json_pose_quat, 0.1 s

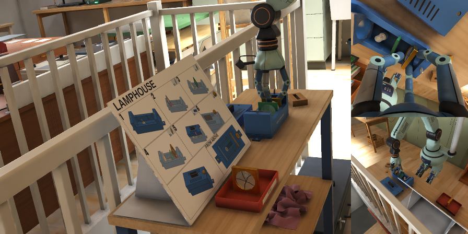R 470 41 75, -2 6 -100, 6 -100 -6, 33, tips 0 -22 147, 24 12 147, -21 11 147. Base. Camera 12 1350 521, 50 -80 -33, -87 -48 -13
{"arm": {"position": [0.470, 0.041, 0.075], "rotation": [0.029, -0.999, -0.028, 0.008], "gripper": 0.033, "thumb": [0.000, -0.022, 0.147], "index": [0.024, 0.012, 0.147], "middle": [-0.021, 0.011, 0.147]}, "base": [0.000, 0.000, 0.000]}

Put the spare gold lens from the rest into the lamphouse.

{"arm": {"position": [0.469, 0.041, 0.078], "rotation": [0.028, -0.999, -0.028, 0.008], "gripper": 0.034, "index": [0.023, 0.014, 0.147], "middle": [-0.023, 0.014, 0.148]}}
